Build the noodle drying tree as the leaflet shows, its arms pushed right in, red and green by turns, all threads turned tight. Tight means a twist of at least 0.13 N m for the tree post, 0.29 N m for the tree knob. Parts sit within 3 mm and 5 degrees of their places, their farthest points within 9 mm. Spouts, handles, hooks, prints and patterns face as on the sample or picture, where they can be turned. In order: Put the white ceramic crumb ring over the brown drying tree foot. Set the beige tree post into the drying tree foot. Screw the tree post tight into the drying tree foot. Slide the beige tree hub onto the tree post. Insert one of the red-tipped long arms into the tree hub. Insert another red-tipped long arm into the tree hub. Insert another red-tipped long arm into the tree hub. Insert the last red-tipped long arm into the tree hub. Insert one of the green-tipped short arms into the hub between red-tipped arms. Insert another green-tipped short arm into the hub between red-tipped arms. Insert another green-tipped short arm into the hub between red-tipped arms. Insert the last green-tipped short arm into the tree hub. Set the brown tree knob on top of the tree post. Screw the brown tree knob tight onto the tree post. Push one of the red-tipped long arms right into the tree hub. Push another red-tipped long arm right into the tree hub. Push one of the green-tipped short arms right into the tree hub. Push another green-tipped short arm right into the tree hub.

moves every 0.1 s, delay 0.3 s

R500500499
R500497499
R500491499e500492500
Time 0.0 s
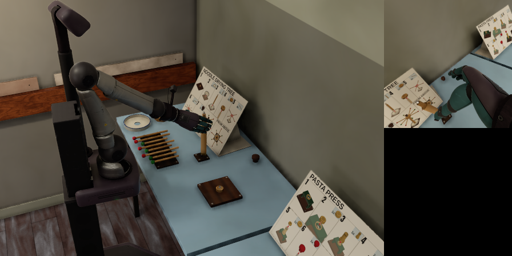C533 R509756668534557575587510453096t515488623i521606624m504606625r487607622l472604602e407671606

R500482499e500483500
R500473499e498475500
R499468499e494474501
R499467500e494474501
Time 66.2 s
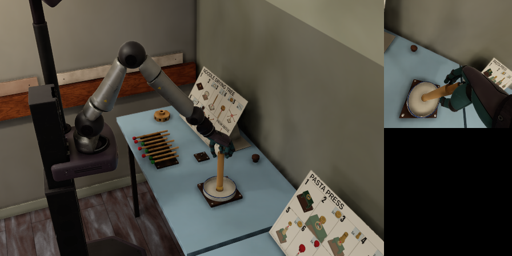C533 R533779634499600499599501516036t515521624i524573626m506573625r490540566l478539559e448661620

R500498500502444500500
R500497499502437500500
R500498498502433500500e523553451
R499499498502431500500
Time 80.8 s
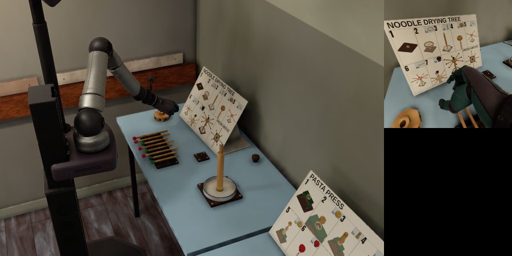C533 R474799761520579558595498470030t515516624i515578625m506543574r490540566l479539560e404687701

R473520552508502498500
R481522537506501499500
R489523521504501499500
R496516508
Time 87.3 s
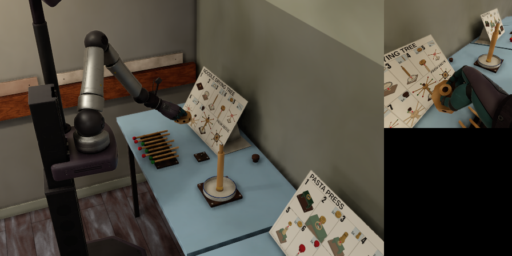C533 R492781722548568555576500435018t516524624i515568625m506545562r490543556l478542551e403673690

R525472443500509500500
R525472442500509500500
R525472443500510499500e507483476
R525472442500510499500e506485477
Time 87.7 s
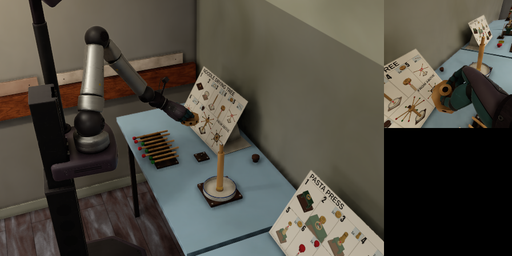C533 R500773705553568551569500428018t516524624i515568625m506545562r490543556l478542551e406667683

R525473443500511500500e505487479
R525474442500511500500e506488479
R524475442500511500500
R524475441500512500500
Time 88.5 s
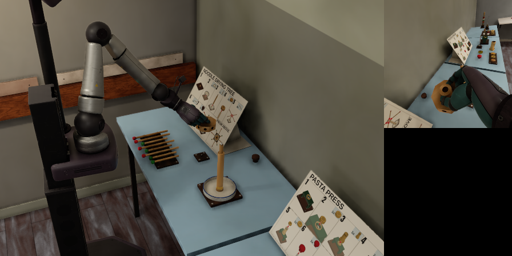C533 R519754663564568536549500413018t516524624i515568625m506545562r490543556l478542551e412656665

R522485443500513500500e518502496
R516497456500510500500e519508507
R510509473500507500500
R504512488
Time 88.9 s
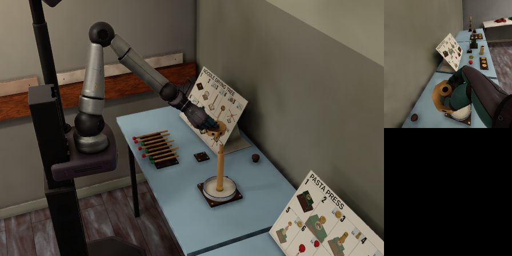C533 R527748645568568527537500407018t516524624i515568625m506545562r490543556l478542551e416655662

hold
hold
hold
hold
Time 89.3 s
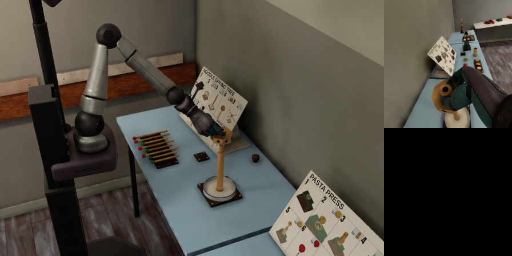C533 R532750634570568520527500404018t516524624i515568625m506545562r490543556l478542551e422659666

R499500499
hold
hold
hold
R499504498500499499500
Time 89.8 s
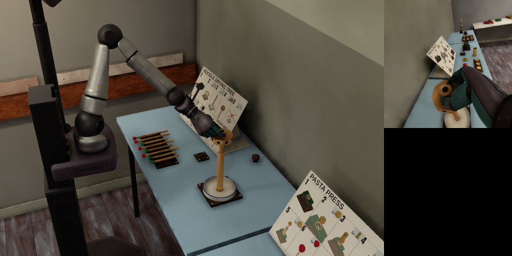C533 R532750634570568520527500404018t516524624i515568625m506545562r490543556l478542551e422659666

R499510498
R499513498499498500500
R499513499e508508509
R499511498t502513498e508506505
R498510499e508505503
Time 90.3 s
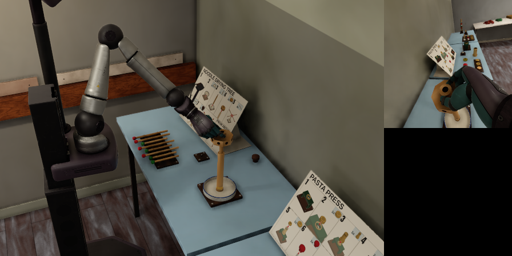C533 R532751633571568520528500404018t516524624i515568625m506545562r490543556l478542551e423660668

R499510499e508503500
R499511498e509503498
R499514498e512504498
R499516498
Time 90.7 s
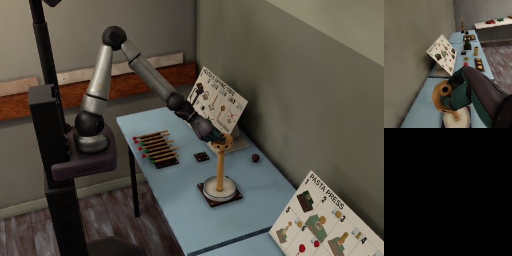C533 R532756633570568520529499404018t516524625i515568625m506545562r490543556l478542551e426663671

R499518499
R499518499
R499516499
R499512499
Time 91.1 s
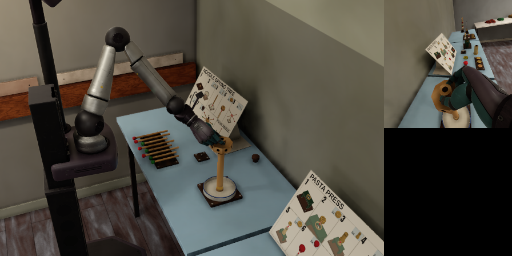C533 R532760633570568520529499404018t516524625i515568625m506545562r490543556l478542551e429664670

hold
hold
hold
hold
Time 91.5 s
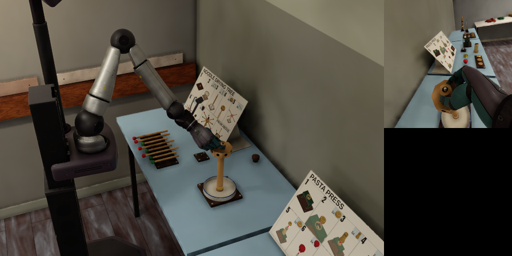C533 R532766633570568520529499404018t516524625i515568625m506545562r490543556l478542551e434665670

R500500499
R500501499
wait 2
R500502499t500510498i501490498
Rt500503499i500497499
Rt500499500i500501500
Rt500497500i500504500
Rt500495500i500506500
Rt499490500i500511500m500499505r500498503l501498502
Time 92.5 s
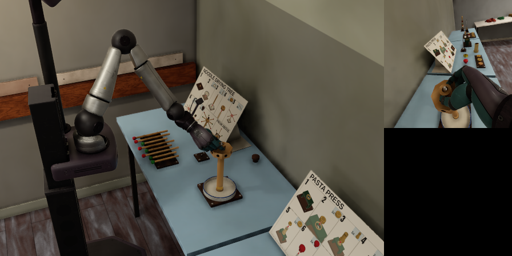C533 R532767633570568520529499404018t517523625i515568625m506545562r490543556l478542551e435666669

Rt498490499i500512500m500498507r500499503l500499503
Rt496491499i499511500m500499508r500498507l501498506
Ri499508500m500499507r500499504
Rt496496500m500500505l500499502
Rt496499500r500499504l500500503
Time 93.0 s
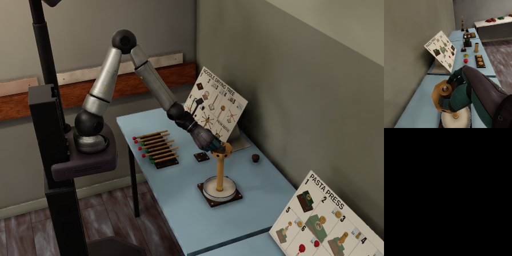C533 R532767633570568520529499404031t518515624i516578625m506544568r490542559l478540553e435666670

Rt498506500i500495500
R498499499t499512500i501488500m500500497r500500501l501500500
R497490498t499516499i501484499r500500497l501501497
R495479497m500500497r500500497l501501497
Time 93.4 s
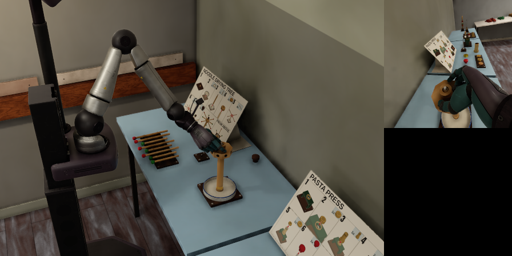C533 R532767633570568520529499404036t517513624i515583625m506543574r490540564l478539558e435666669

R485468494t499493500i499506500m500500503r500500502l500500502
R475464492t500489501i499509501r500500502l500499503
R470468490i499509501r500500502
R473475491t500496500i500503500r500500501
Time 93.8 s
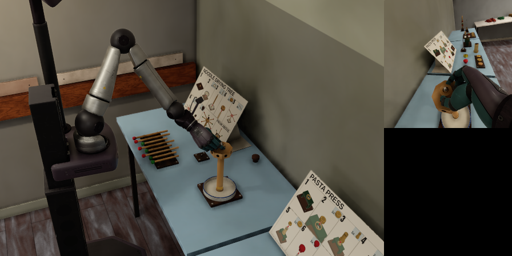C533 R531763633570568520529499404018t515524624i516570625m506544571r490540563l479540556e430663669

R483485494l500500501
Rt500501500i500499500r500500501
hold
hold
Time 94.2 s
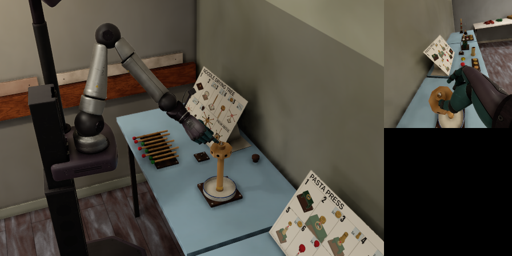C533 R522753631570568520529499404032t515514624i515579625m506544574r490540565l479539559e418656662

hold
Rt500499500i500501500m500500501
Rt500494501i501508501m499501510r500500503l501499501
Rt500484501i503516501m498513533r499502526l502497513
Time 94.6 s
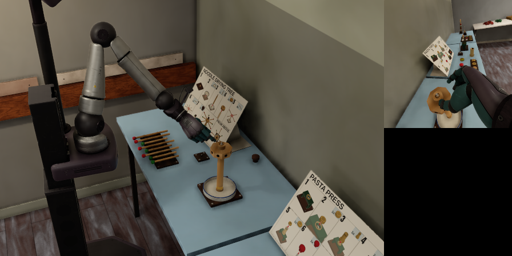C533 R521752630570568520529499404031t515515625i515578625m506544574r490540566l478539560e417655662

Rt500481500i505524499m498543547r496528551l499509537
Rt500480498i503516498m499557539r496552552l494540547
Rt500487498i503508499m499551519r498564530l492567528
Rt500492498i502505499m500522503l494556507
Rm500510499l498528495
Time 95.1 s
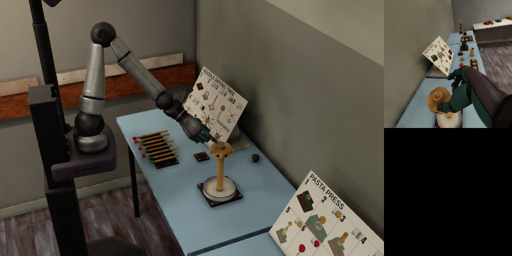C533 R521752630570568520529499404058t515502626i518594627m505555607r489541592l480536575e417655662

Rr501507498l500507497
Rl500503499
Rm500502500
Rl500502499
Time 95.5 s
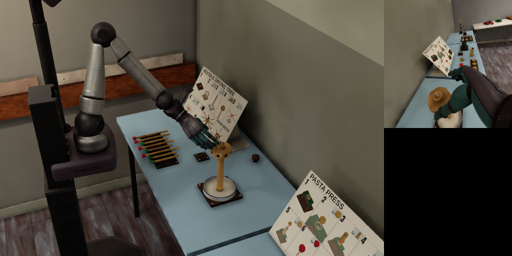C533 R521752630570568520529499404096t515488623i521604625m504603625r487605622l472601604e417655662

Rl500502499
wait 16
R491506505499500502500t500512501i500493500m500492500r500493500l500495503
R482513513498500504500t500517501i500488500m500487500r500488500l501491505
R470522524497499507500i500487500m500487500r500488500
R462529532496499509500t500512500i500488500m500488500r500488500l501491504
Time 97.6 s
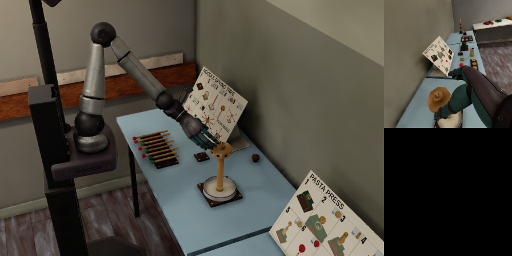C533 R521752630570568520529499404096t515488623i521604625m504606625r488607621l472605602e417655662

R457533537496499510500t500514500i500487500m500488500r500488500l500490503
R455536538495499511500t500514500i500487500m500488500r500488500l500490502
R454536538495499511500t500513500i500488500m500488500r500488500l500487501e490506513
R454536538495499511500t500510500i500488500m500488500r500488500l500487500e492507514
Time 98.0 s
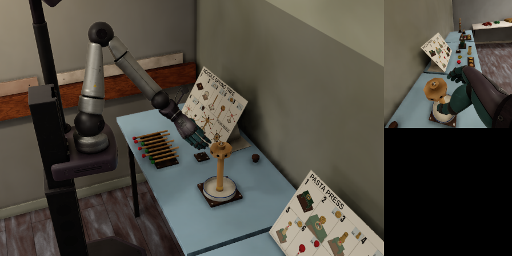C533 R511760639564574518530498404067t515507624i521588625m504590625r488592622l473594607e412657667

R454536538495498512500t500508500i500488500m500488500r500488500l500487500e494508515
R455536538496498512500t500508500i500489500m500488500r500488500l500488500
R455536538496498512500t500507500i500495500m500490500r500490500l500495500
R455536539496499511500t500502500i500497500m500495500r500495500l500495500
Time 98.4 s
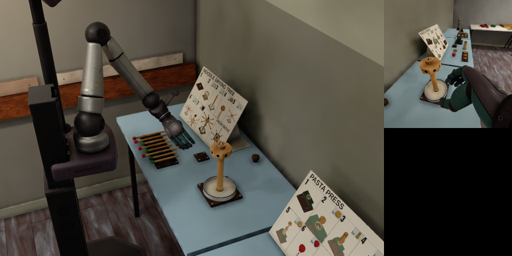C533 R495773652555583514531496405037t515522624i521572625m504575625r488576622l473578609e409659672

R455536539495499511500i500499500m500499500r500497500l500496500
R455536539495499512500t500505498i500496499m500499499e501518523
R455536539495499512500t500502500i500499500m500499500l500498500
R455536539496498512500t500505499i500498500m500498500
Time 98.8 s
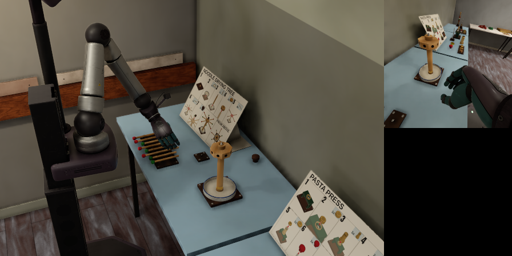C533 R480785666543590510533495406021t515528624i521565625m504565625r488566622l472569609e409663678

R455536539496498512500t501510498i500495499m500497500
R456536538496499512500t500498500i500501500m500501500
R456536538495499511500t500497501m500501500
R458536536496499511500t499494502e515529523
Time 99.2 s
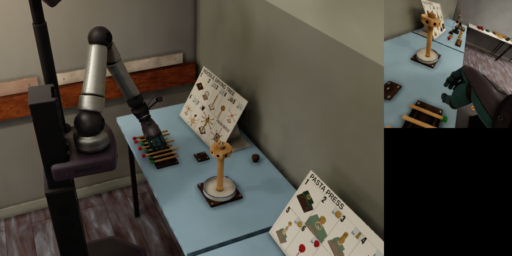C533 R466796677532595505535493406017t515531624i521563625m504564625r488565622l472566609e409669685

R468535527497499508500e517529521
R481531516e521526516
R492521506
R497510501500500501500
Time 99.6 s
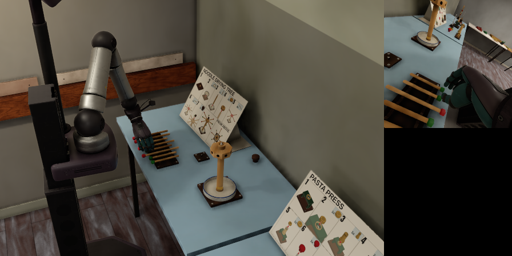C533 R448811692518598499537493407018t515530624i521563625m504564625r488565622l472566609e413680695

hold
hold
hold
hold
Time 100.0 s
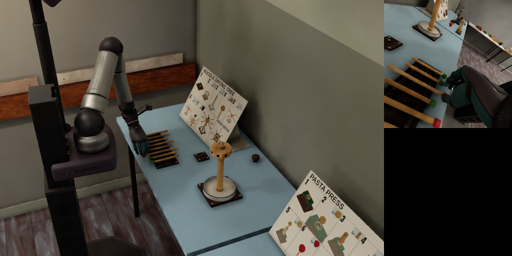C533 R445818695515599498537493408019t515530625i521564625m504564625r488565622l472566609e417685697

hold
R500498499
hold
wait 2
Ri500496500
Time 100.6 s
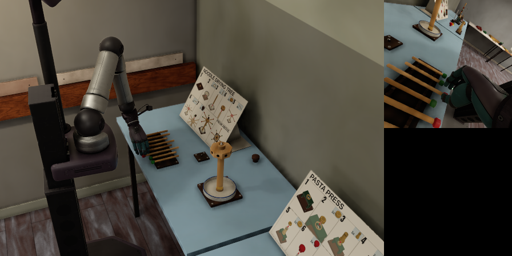C533 R445817695515599498538493408019t515530625i521564625m504564625r488565622l472566609e417685697

hold
hold
hold
hold
hold
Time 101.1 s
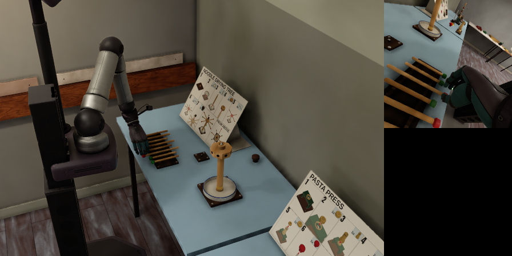C533 R445817695515599498538493408017t515530625i521560625m504564625r488565622l472566609e417684697

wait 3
R499508500
R499516500
R499521500
R499519499
R499512499
hold
